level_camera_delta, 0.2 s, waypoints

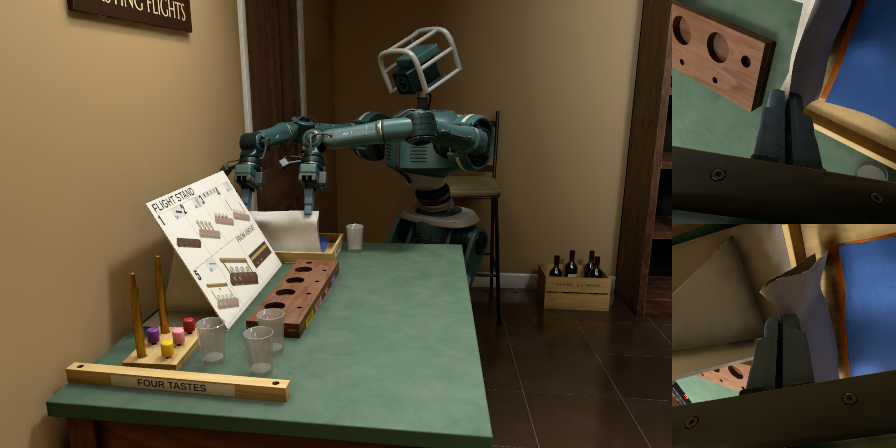R -266 348 1551, -9 87 -49, 17 50 85, 2. L -85 346 1519, -10 87 -49, 14 50 86, 2. Base. Camera 488, -1 25 97, 100 3 0

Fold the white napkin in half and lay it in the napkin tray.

R500503500500500500499 L500503500500500500499 B500500500
